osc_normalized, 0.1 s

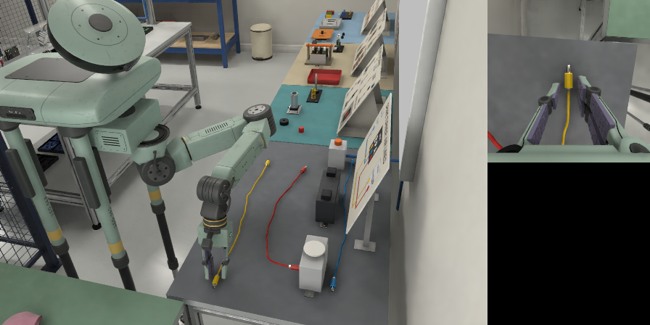R 490 -213 28, 1 -24 -97, -100 -6 0, 30. Base. Camera 857 -944 918, -28 79 -55, 95 29 -7

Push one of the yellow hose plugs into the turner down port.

[0.000, 0.002, -0.003, 0.000, 0.000, 0.000, 0.50, 0.000, 0.000, 0.000]
